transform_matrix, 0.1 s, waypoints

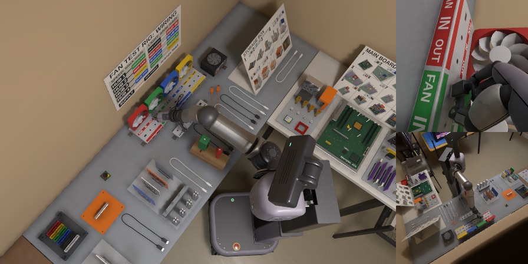R 507 -508 836, 18 -55 -82, 98 21 8, 0, tips 14 32 89, 16 42 89, 5 37 54, -8 35 48. Base. Camera 418 209 2443, -6 -36 -93, -100 5 5
matrix: -0.128 0.976 0.179 0.507 0.812 0.206 -0.546 -0.508 -0.570 0.075 -0.818 0.836; gripper: 0.000; thumb: 0.014 0.032 0.089; index: 0.016 0.042 0.089; middle: 0.005 0.037 0.054; ring: -0.008 0.035 0.048
base: 0.000 0.000 0.000

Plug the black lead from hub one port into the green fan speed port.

matrix: -0.128 0.976 0.179 0.508 0.812 0.206 -0.545 -0.507 -0.569 0.076 -0.819 0.831; gripper: 0.001; thumb: 0.015 0.034 0.089; index: 0.016 0.041 0.089; middle: 0.005 0.038 0.053
base: 0.000 0.000 0.001
